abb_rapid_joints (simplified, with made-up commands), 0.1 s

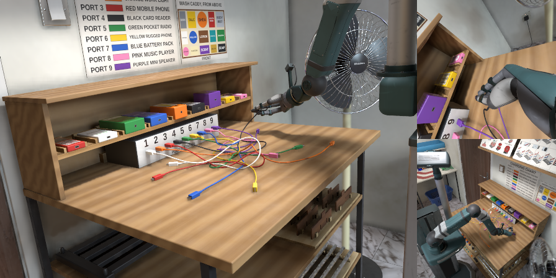R joints -75 57 100 -38 106, 217 674 875, -35 90 -25, 85 20 -48, 0, tips 18 37 124, 23 47 124, 5 51 126. Torso joints 645. Base. Camera -909 8 1117, 75 61 -25, 61 -79 -8
MoveAbsJ [-74.5,56.9,100.4,-38.0,105.6], v10, fine, tool0;
g_MoveTo 0.0;
Set_thumb [18.2,37.0,124.0];
Set_index [23.1,47.0,124.3];
Set_middle [4.6,51.4,126.1];
Set_torso [645.4];
Set_base [0.0,0.0,0.0];

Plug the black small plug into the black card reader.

MoveAbsJ [-77.8,53.2,100.5,-29.7,121.3], v400, fine, tool0;
Set_thumb [17.7,57.1,115.4];
Set_index [20.6,39.0,120.8];
Set_middle [4.9,37.8,119.0];
Set_base [0.1,0.0,0.0];
